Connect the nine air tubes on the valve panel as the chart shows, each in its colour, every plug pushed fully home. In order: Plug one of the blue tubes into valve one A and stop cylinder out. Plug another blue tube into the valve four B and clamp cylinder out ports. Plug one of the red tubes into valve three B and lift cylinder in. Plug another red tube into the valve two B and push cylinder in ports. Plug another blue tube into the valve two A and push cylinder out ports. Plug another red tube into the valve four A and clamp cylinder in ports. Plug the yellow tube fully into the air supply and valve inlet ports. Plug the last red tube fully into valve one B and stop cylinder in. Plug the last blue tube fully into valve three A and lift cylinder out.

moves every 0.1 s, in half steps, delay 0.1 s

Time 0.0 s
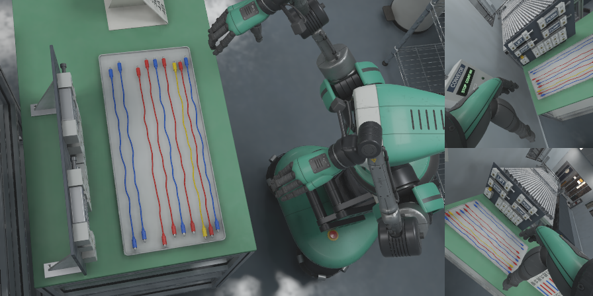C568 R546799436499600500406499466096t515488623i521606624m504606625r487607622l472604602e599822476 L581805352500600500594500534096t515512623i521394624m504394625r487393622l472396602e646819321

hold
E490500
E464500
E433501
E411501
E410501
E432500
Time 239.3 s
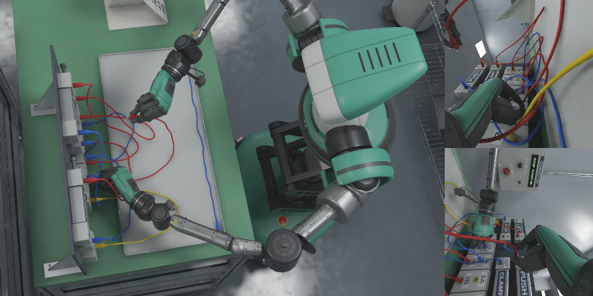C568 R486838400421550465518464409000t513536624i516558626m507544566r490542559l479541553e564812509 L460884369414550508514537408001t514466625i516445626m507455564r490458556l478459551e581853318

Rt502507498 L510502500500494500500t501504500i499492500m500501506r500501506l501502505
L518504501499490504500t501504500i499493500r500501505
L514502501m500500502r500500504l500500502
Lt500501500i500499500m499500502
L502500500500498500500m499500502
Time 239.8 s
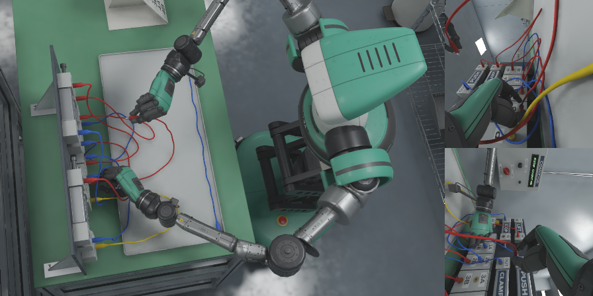C568 R486838400421550465518464409000t514536624i516558626m507544566r490542559l479541553e563812509 L462884369412548503517537409008t515470624i515436625m507457571r490460565l478461558e584855315

Lm500500502r500500501l501500501
L502500500500500500500m500500502
Lm500500502
Ll500500501
hold
Lt500497500i500504500
L500496500t500495500i500505500
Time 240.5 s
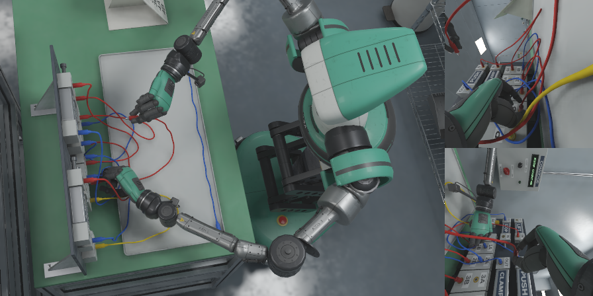C568 R486838400421550465518464409000t514536624i516558626m507544566r490542559l479541553e564812509 L463884369412548503518537409008t515470624i515436625m506457574r490460566l479461560e584855315

Li500505500
Lt500496500i501506500
Lt500496500i501506500
Lt500496500
L500498500t500498500i500500499
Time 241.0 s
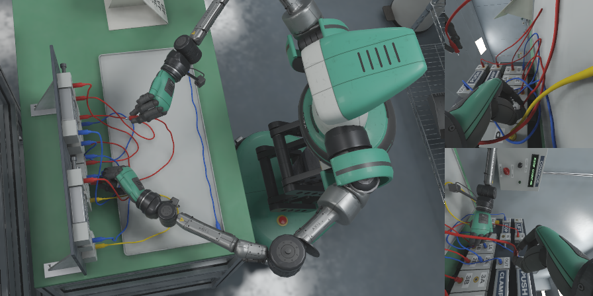C568 R486838400421550465518464409000t514536624i516558626m507544566r490542559l479541553e564812509 L463884369413548503518537409000t515464624i516444626m506457574r490460566l479461560e584855315

L496498499t501496499i501506498l500500499
Lt500493498i501509497m500500497r500500497l500500498
L496498499l501500497
Li501509497m500500497r500500497
Lm500500497r500500497l501500498
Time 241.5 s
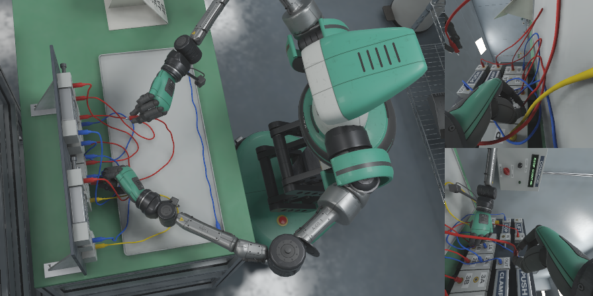C568 R486838400421550465518464409000t514536624i516558626m507544566r490542559l479541553e564812509 L462884369413548503518538409000t515463625i516446626m506457572r490460564l478461558e584854315

Lm500500497l500499498
hold
L493498497
L489496496
L485496495
L483496495
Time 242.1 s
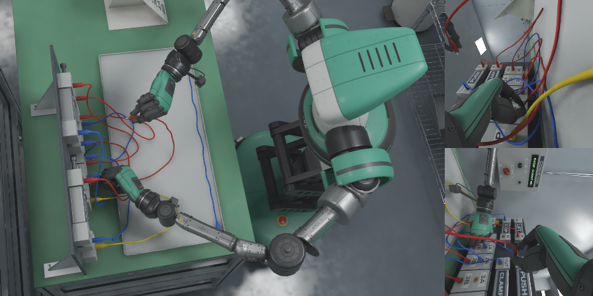C568 R486838400421549465518464409000t514536624i516558626m507544566r490542559l479541553e564812509 L462884369413549503517538409000t516464625i516447625m506456568r490460561l479460555e584854315

L481498492
L482500490
hold
hold
hold
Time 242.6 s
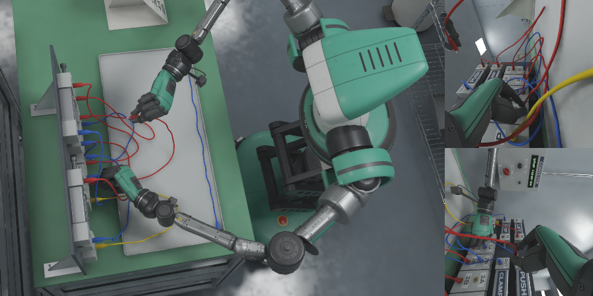C568 R486837400421549464518464409000t514536624i516558626m507544566r490542559l479541553e564812509 L461883369413549504517538409000t518464625i516447625m506457568r490460561l479460555e583854316

L482498490
L480494490
hold
L485498493
hold
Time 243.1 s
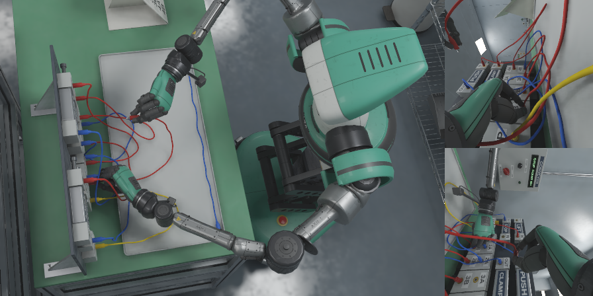C568 R486838400421549465518464409000t514536624i516558626m507544566r490542559l479541553e564812509 L460882369413549504517538409000t518465625i517448625m506457568r490460561l479460555e582853317

hold
hold
L498500498
L508500500
L508500502
Lt499492497m500500499r500499499l500500499
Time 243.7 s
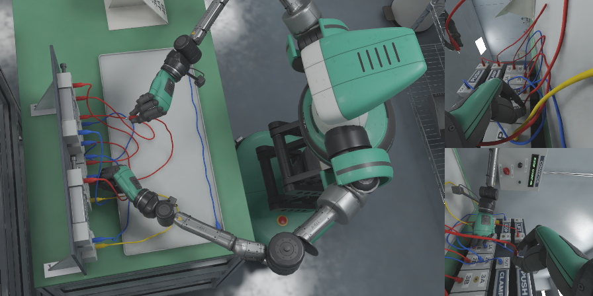C568 R485838400421550465518464409000t514536624i516558626m507544566r490542559l479541553e564812509 L461882369413548503518537409000t515463625i517448625m506457568r490460561l479460555e583853316

Lm500499498r500499498
Lt501495499i501505499l500500499
hold
Lt502497499m500500499r500499499l500500499
R502502492 Lt501499499i500502499m500501500r500499500l501500500
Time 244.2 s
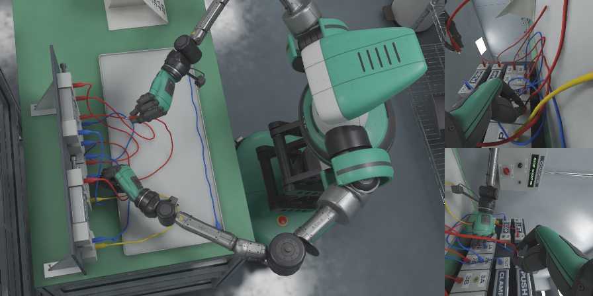C568 R486838400421550465518464409000t514536624i516558626m507544566r490542559l479541553e564812509 L462882369412548503518538409000t514459624i517450625m506456566r490459559l478460554e584853315

R503504482 Lt501504500i499495500m500501504r500500502l501500502
R503506472 Lt501509501i498489500m500500506r500502504l500500502
R503504462 Lt501510502i498488501m500500503r500502504l500501505
R505506454 L514492501500498500500t501508501i499491501m500500502r500502504
R508506449 L536482501500496500500t500503500m500500502r500500502l501501503
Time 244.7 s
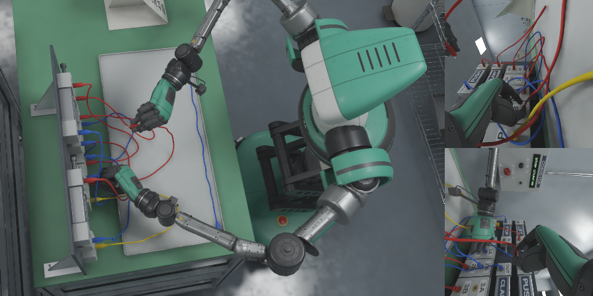C568 R486839393421550465518464409000t514536624i516558626m507544566r490542559l479541553e559817507 L462882369413548503518537409005t515468624i516440625m506456571r490460563l478461557e584853315

R509508443 L563472502498490498500r500500502
R510508439 L585466504496484497500m500500502
R508508438 L598464507497476495500
R508510438t502507498i501493498 L606468509497468493500e561422471
R506510438 L607474507496464491500
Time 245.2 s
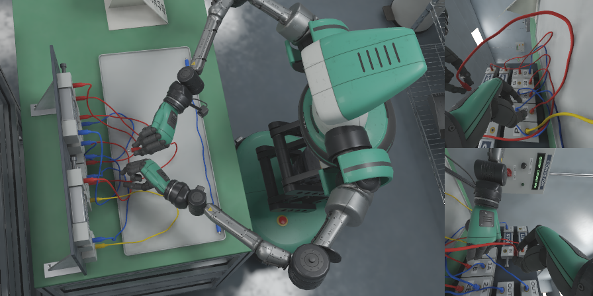C568 R488841378421550465518464408000t514536624i516558626m507544566r490542559l479541553e551823497 L482875370414550489532536412008t515470624i515437626m506456574r490460566l479461559e595843306

R504510438t502509497i501492497r500500499e484508446 L602480501494464491500
R504508438500498502500t502510497i502490497m500501499l500500499e486508444 L591484495494462491500
R502510437t501509497i501492497 L583486490494462491500
R498514438t501510497i501491497r499500499l500500499 L574494484494462489500
R491512439t502511496i502489496m500500498r499501498l500500499 L567496480494460491500
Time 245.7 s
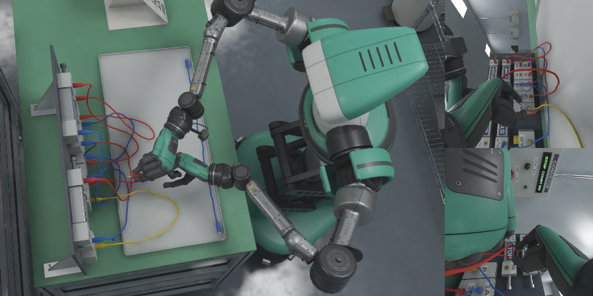C568 R489844361421550464519464409000t514536624i516558626m507545565r490542558l478541553e546826483 L507870368426555460561529426008t515470624i515437626m506456574r490460566l479461559e606830303

R479512449t502512496i502488496 L561496477494460491500e495472513
R463510468t502513496i502486496l500501499 L558498475494462491500e493470517
R449508490t502514495i502486495 L552500472494462491500
R444502503 L549500471494460491500
R449502512t502512496i502488496 L545502468494460491500
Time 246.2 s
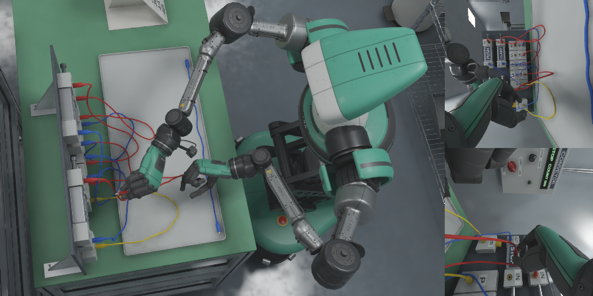C568 R480848352421550464519464409000t514536624i516557626m507545563r489543556l478542551e546827469 L523871360449558436585520451008t515470624i515437626m506456574r490460566l479461559e606824305

R454502516t501507498i501492498 L541504467494460491500
R460500515t501505499m500500501r500500501l501499501 L539508467493460493500e475482524
R469498512m500500502r500499501 L541512469493462493500e475484524
R475498511t501507498i501491497r500499502 L541516469494462491500e476490520
R482496509l500500501 L536520470494460491500e469494522
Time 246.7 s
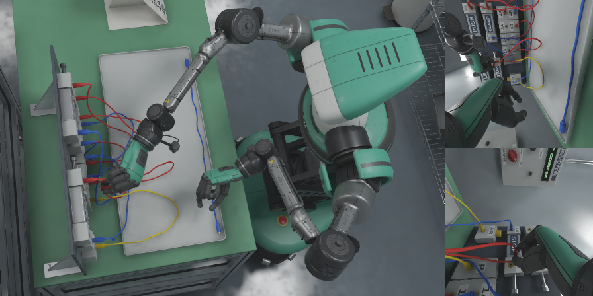C568 R469848355421550464519464409001t514535625i516557626m507545564r490542557l478541552e550821463 L536873351478557421598512482008t515470624i515437626m506456574r490460566l479461559e602820310

R489498506 L531528476494460491500
L525534478496462491500e460504529
L517540485495466493500e459498535
L508538489495474495500e463496535
L503528496497484495500e473502523
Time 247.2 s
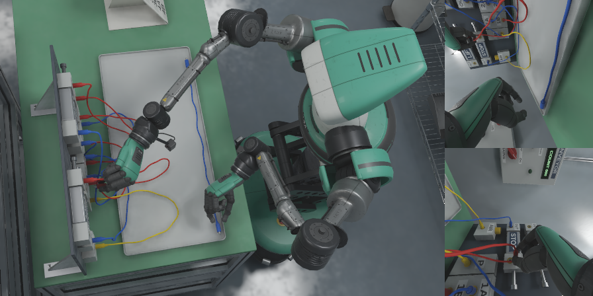C568 R467848356421550464519464409001t514535624i516557626m507545565r490542558l478541553e551818460 L544882345509554416599505514008t515470624i515437626m506456574r490460566l479461559e593820316

Le488504510
L502502500500498500500
hold
hold
hold
R506492501
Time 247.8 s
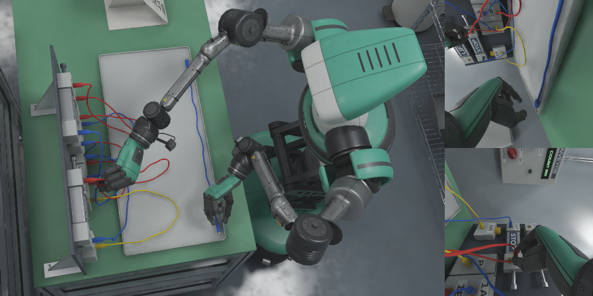C568 R467848356421550464519464409001t514535624i516557626m507545565r490542558l478541553e551818460 L544884344514553416598504519008t515470624i515437626m506456574r490460566l479461559e590820319

R512486502
R510488502
hold
hold
hold
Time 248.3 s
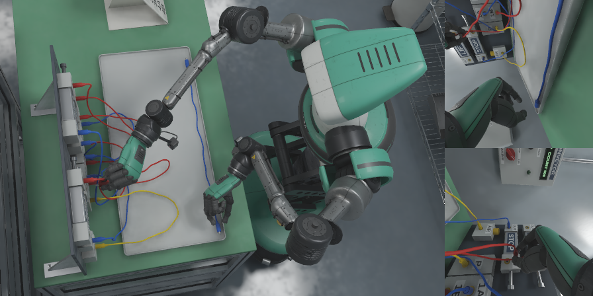C568 R469846357421550464519464409001t514535624i516557626m507545565r490542558l478541553e552817462 L544884344514553416598504519008t515470624i515437626m506456574r490460566l479461559e590820319

hold
R502498500
R500500500
R494514499500500502500
R490528498
R488530500i501491497m500499501
R488520500
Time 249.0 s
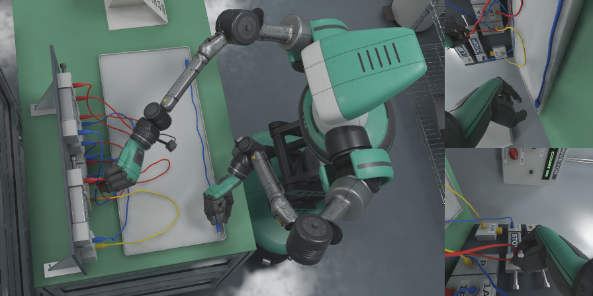C568 R467850356421549464519464409001t514535624i516557626m507545565r490542558l478541553e550821462 L544884344514553416598504519008t515470624i515437626m506456574r490460566l479461559e590821319

R488510498
R489502496
R486498497
R486496497
hold
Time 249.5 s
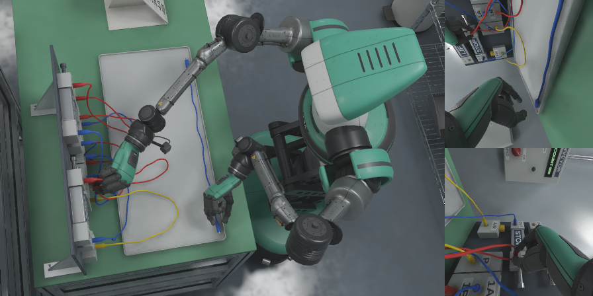C568 R464853356421549464519464409000t514535624i516557626m507544566r490542558l478541553e550822458 L544884344514553416598504519008t515470624i515437626m506456574r490460566l479461559e590820319

hold
hold
R498500502
Re496506501
R496500499
hold
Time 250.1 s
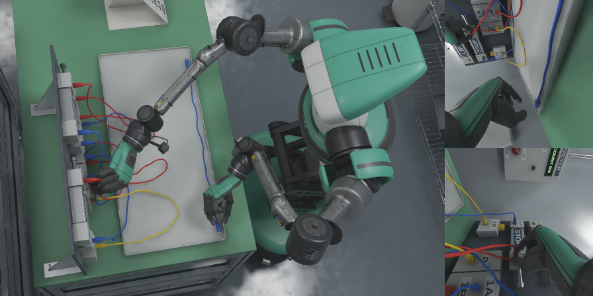C568 R463852356421549464519464409000t514535624i516557626m507544566r490542558l478541553e550822457 L544884344514553416598504519008t515470624i515437626m506456574r490460566l479461559e590820319

R496500499m499500499
R496500501e498506502
R496500501t502509498i502490497r500500499
R496500501500500500500t502511497i502489496m500501499l501500499
Rt502512497i502488496m500501498r500501498
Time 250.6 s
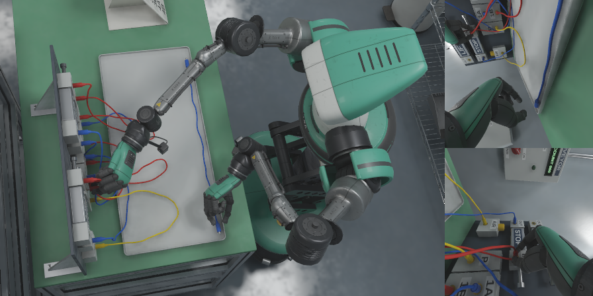C568 R462852355421549464519464409001t514535625i516557626m506544565r490542558l478541553e550823457 L545884344514553416598504519008t515470624i515437626m506456574r490460566l479461559e590820319

R498500502t501514496i502486495l500500499
Rt501515495i502485495
Rt502517495i503484494l500501499
R496500499501504496500m500500499
R494498497502508492500i503483494r500500499
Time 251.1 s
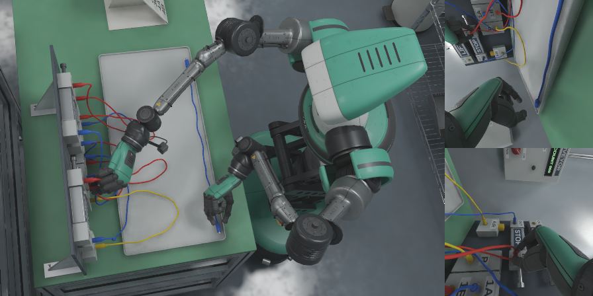C568 R462852355421549464519464409000t514535625i516556626m506545563r490543557l478542552e550823457 L545884344514553416598504519008t515470624i515437626m506456574r490460566l479461559e590820319

R494498497501508494500t502517494
R494498499
R492502500
Re497506495
R492502500
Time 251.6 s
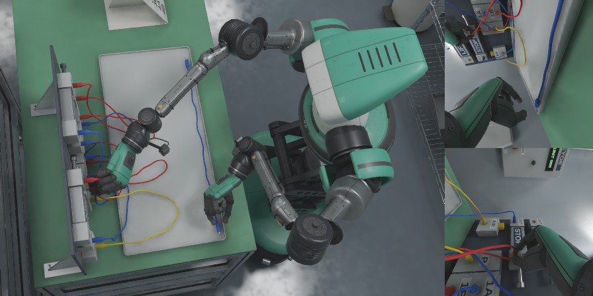C568 R462852355421552467514464408000t515536625i518556627m506545563r490543556l478542551e552822453 L545884344514553416598504519008t515470624i515437626m506456574r490460566l479461559e590820319

R489502502
hold
hold
R492502500
hold
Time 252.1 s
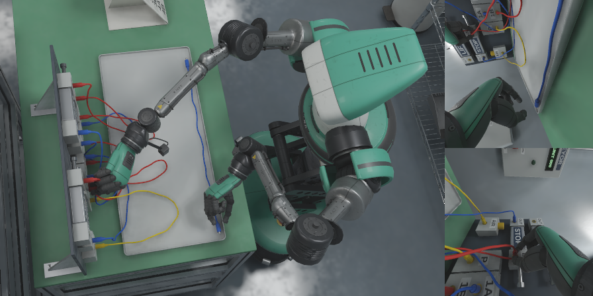C568 R461852355421552467514464408000t515536625i518556627m506545563r490543556l478542551e551822453 L545884344514553416598504519008t515470624i515437626m506456574r490460566l479461559e590821319

hold
R496502501t501512496i500488495m500499503r500499502l500499501
R498500500t500502499i499498498m500499506r500498507l501498505e497502504
R500500500t500496500i498506499m500498508r500498506e496504509
R504502503t500495499i498507499m500500508
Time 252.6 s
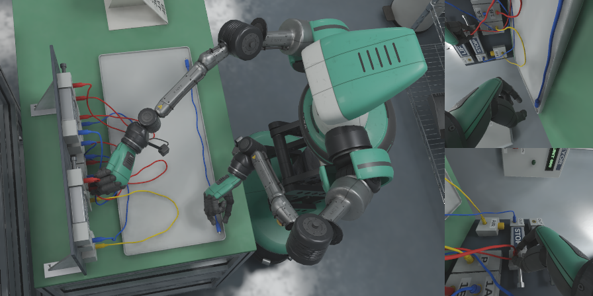C568 R462852355421552467514464408000t515535625i517557626m506544566r490541558l478541553e551822454 L545884344514553416598504519008t515470624i515437626m506456574r490460566l479461559e590820319

R517508505500498502500t500495500i498507500r500500503l500500502
R529508506499496504500t500497500i499504500m500500502r500500504
R523504507499496504500t501499500i500501500m500500501l500500502
R511500504
Rt500501500r500500501
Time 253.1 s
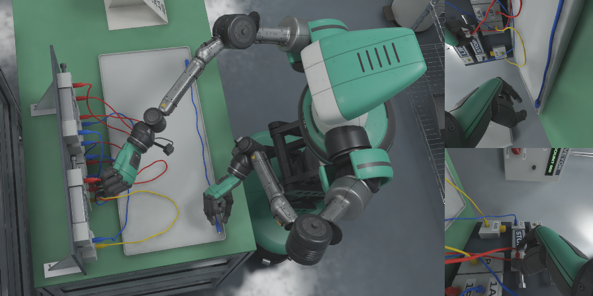C568 R466853356420550466517464408009t515530624i515564625m506544574r490540565l478540557e548825462 L544884344514553416598504519008t515470624i515437626m506456574r490460566l479461559e590821319

Rl500500501
L500500500
hold
Rt500502500i500498500l501499501
R502496498t500504500i500496500
R503494496t500504500i500496500
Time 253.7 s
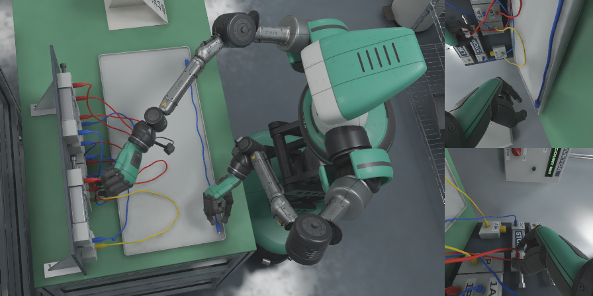C568 R466853356420550466517464408007t515531624i515563625m506544574r490540566l478540559e548825462 L544884344514553416598504519008t515470624i515437626m506456574r490460566l479461559e590821319

Rt500504500i500495500
Rt500504500i501495500
R502498500t500504500i501495500
Rt500504500i501495500
R498498500t500499500i501495500
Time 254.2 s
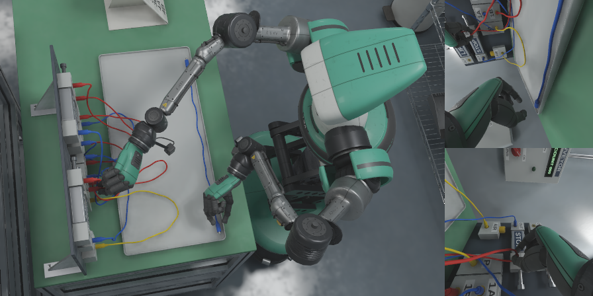C568 R466852356420550466517464408000t515536625i516556626m506544574r490540566l479539559e548824462 L544884344514553416598504519008t515470624i515437626m506456574r490460566l479461559e590821319

R496498499t500504498i500496498r500500499
R496498499t501509497i501493497m500500497r500500497l500500498
Rt501514496i502489495
Rt501514496i502488496m500500497r500500497l501500497
Rt501514495i502486495m500500497r500500497
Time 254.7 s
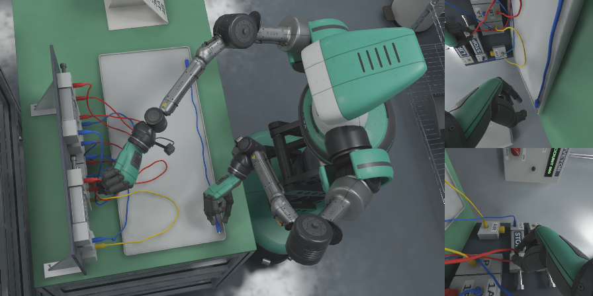C568 R466852355420550466517464408000t516538624i517554625m506544572r490540564l479539558e548824461 L544884344514553416598504519008t515470624i515437626m506456574r490460566l479461559e590821319

Rm500500497
Rt500508497i501492497m500500499r500500499
R500500502t500499499i500502499m500500503r500500502l500500502
R502500502t499493500i498508500m500500505r500501504
Rt499492501i498509500m500500502
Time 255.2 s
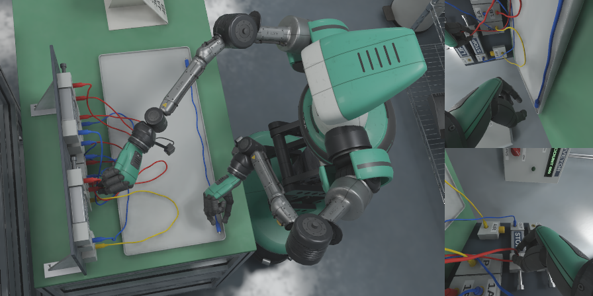C568 R466852356420550466517464408000t516538624i517555625m506544570r490540562l479539556e548824461 L544884344514553416598504519008t515470624i515437626m506456574r490460566l479461559e590821319

R502500500i499508500m500500502r500500502l500500502
Rt500497500i500503500m500500502
hold
hold
hold
hold
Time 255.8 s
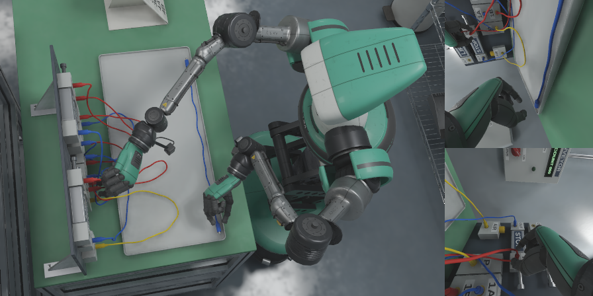C568 R466852356420550466517464408009t515530624i516564625m506544575r490540566l479539559e548824462 L544884344514553416598504519008t515470624i515437626m506456574r490460566l479461559e590821319

R502496500t500504500i500495500
R502492500
Rt500504500i500495500
Rt500504500i501495500
Ri501495500
Rt500504500i501495500
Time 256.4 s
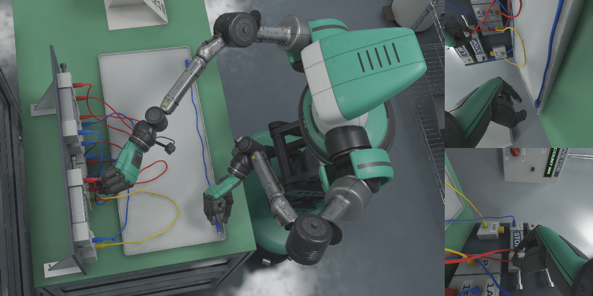C568 R467851356420550466517464408000t515535624i516557626m506544575r490540566l479539559e549823462 L544884344514553416598504519008t515470624i515437626m506456574r490460566l479461559e590821319

R498500500t500504500i500495500
R494500499t500503499i500496498m500500499
Rt501510497i502489496m500500497r500500498l500500498
Rt501515495i503484494r500500497
Rm500500497r500500497l501500497
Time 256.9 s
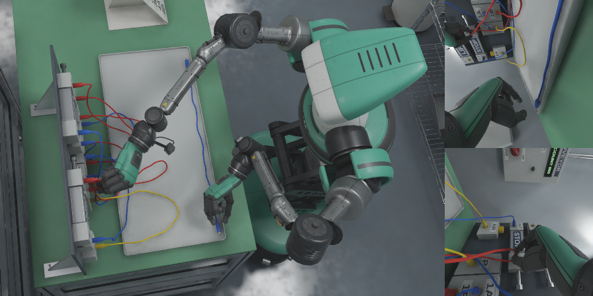C568 R466851356420550466517464408000t516537624i517554626m506544573r490540565l479539558e549823461 L545884344514553416598504519008t515470624i515437626m506456574r490460566l479461559e590821319

Rm500500497r500500497
Rm500500497r500500497l501501498
R492502500m500500497r500500497l501501498
R489502502
R485502503m500500497r500500497l500500498
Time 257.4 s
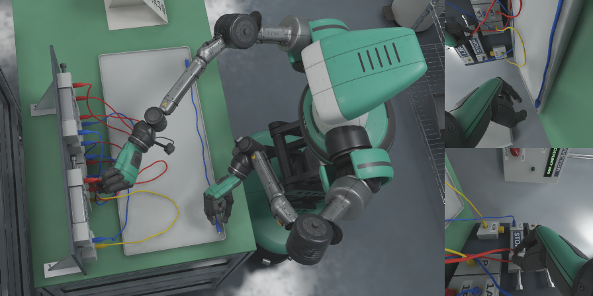C568 R466852355421550465517464408000t516537625i517553626m506544568r490540560l479540555e549823461 L545884344514553416598504519008t515470624i515437626m506456574r490460566l479461559e590821319

R481504502
R479504502m500500497r500501498l500500498
R477504502
Rm500501498r499501499l500501499
hold
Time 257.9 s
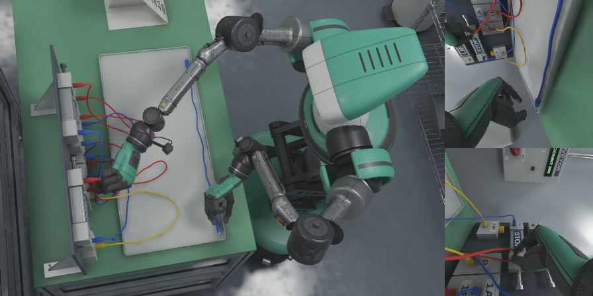C568 R465851355421550465518464408000t517537625i517553626m506544564r490541558l479540552e549823459 L545884344514553416598504519008t515470624i515437626m506456574r490460566l479461559e590821319

Rm500501499r500501499l500501499
R487504504
hold
Rr499501499
R496502501
R504500501
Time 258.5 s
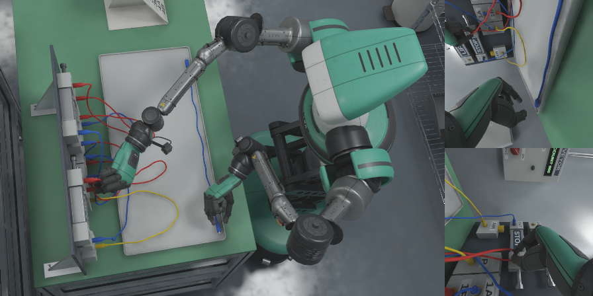C568 R464852355421550465518464408000t517537625i517553626m506545563r490542556l478541551e549824459 L545884344514553416598504519008t515470624i515437626m506456574r490460566l479461559e590821319

R506500499
hold
hold
R502498500
Rr500501500l500501500
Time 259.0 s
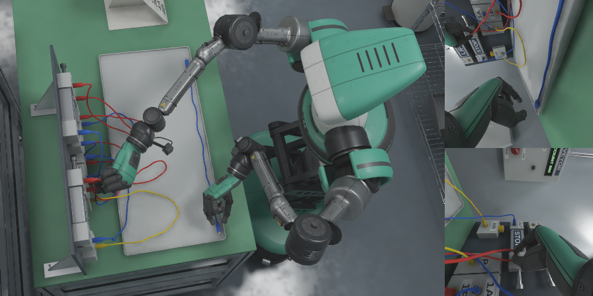C568 R465852355420550466517464408000t515537624i517553626m506545563r490542556l478541551e549823460 L544884344514553416598504519008t515470624i515437626m506456574r490460566l479461559e590821319

Rt501510497i501491497m500499502r500500502l500500501
Rt500500499i499502499m500500506r500499503l501499503
Rt500494500i498509500m500498508r500498508l501498505
Rt500494500i498510499m500499508r500499505
Rt500494500m500498504
Rt500498500m500500502r500500502l500500502
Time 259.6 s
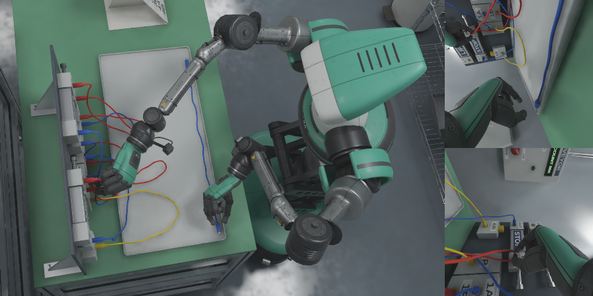C568 R465852355420550466517464408004t515532624i516560626m506543571r490541563l479540556e549823460 L544884344514553416598504519008t515470624i515437626m506456574r490460566l479461559e590821319

Ri500501500m500500501
Rr500500502l500500502
Rr500500502
R504498503l500500501
R520490510500502500500r500499501
R541482520500506498500
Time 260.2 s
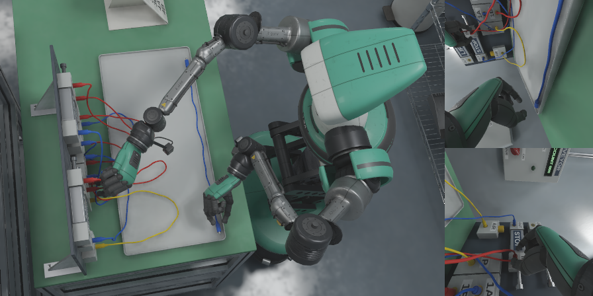C568 R465852356420550466517464408008t515530624i515564625m507543574r490541566l478540559e549823461 L544884344514553416598504519008t515470624i515437626m506456574r490460566l479461559e590821319

R563480533502514498500l501499501
R579480542505520497500
R590480548505526497500e516464564
R596484553507530495500
R592494559507534495500
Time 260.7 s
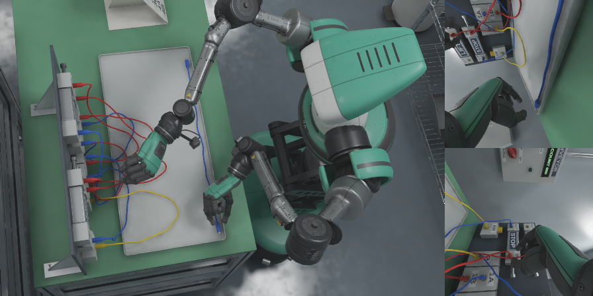C568 R482847365417552478504466406008t515530624i515564625m507543574r490540566l479539560e549818477 L544884344514553416598504519008t515470624i515437626m506456574r490460566l479461559e590820319

R583502567507538493500
R570510579509538494500e530460526
R558516587509538494500e531462527
R549522593509538494500e527472530
R540524597509538494500e521482530
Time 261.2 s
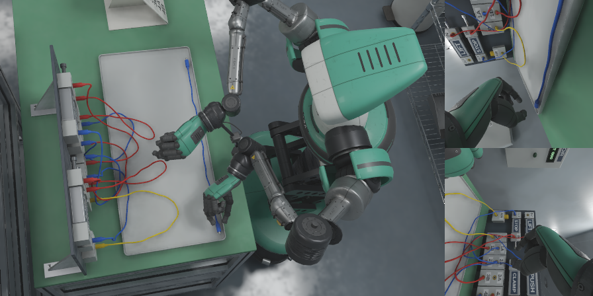C568 R503848385417555507473472408008t515530624i515564625m507543574r490540566l479539560e557809487 L544884344514553416598504519008t515470624i515437626m506456574r490460566l479461559e590820319

R531526600507536493500e520486532
R527530601507536493500e518490532
R523532602509536494500e516494532
R519532602509534494500e514498533
R517534603507534495500e504516540
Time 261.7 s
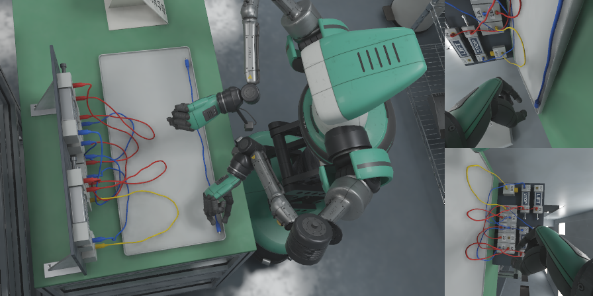C568 R512855412426558536445479419008t515530624i515564625m507543574r490540566l479539560e562806497 L544884344514553416598504519008t515470624i515437626m506456574r490460566l479461559e590821319

R515536603507534495500e497528544
R512540604507534493500
R511540602507534493500
R513542602507536493500
R511544600509536494500e508516530
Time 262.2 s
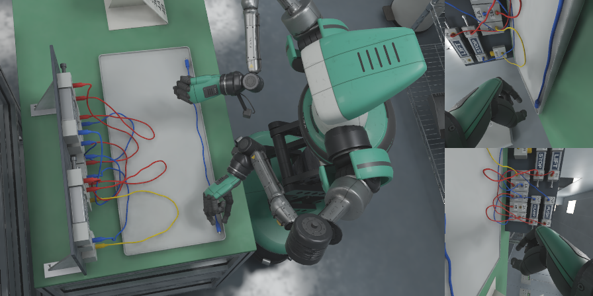C568 R516864440442558558423486438008t515530624i515564625m507543574r490540566l479539560e563812509 L544884344514553416598504519008t515470624i515437626m506456574r490460566l479461559e590820319

R506548595509536494500e504516521
R503552588509538496500e495522515
R507556579507536495500e491524506
R510558565507534495500e486520499
R506548542507526497500
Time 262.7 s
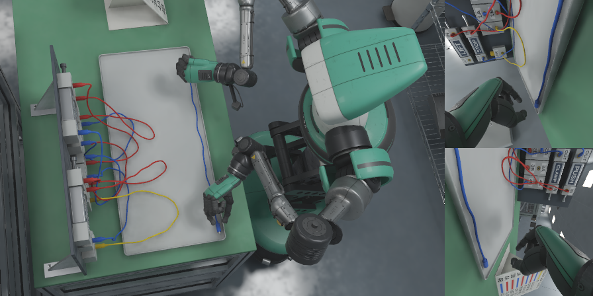C568 R519877464466556576407493464008t515530624i515564625m507543574r490540566l479539560e563818515 L544884344514553416598504519008t515470624i515437626m506456574r490460566l479461559e590821319

R502538521505518497500
R501520506502510498500
R500508502
hold
R500500500
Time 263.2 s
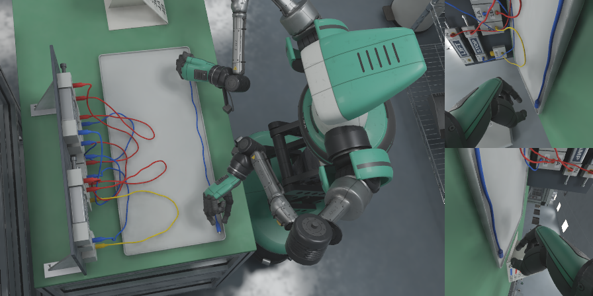C568 R520885471479554582403495478008t515530624i515564625m507543574r490540566l479539560e560821512 L544884344514553416598504519008t515470624i515437626m506456574r490460566l479461559e590821319

hold
hold
R504514501500496500500 L502516500500510500500
R507530503500490500500 L506530501500518500500
R507536503500490498500 L506536501502518500500
R506532503500494500500 L504532501502512500500
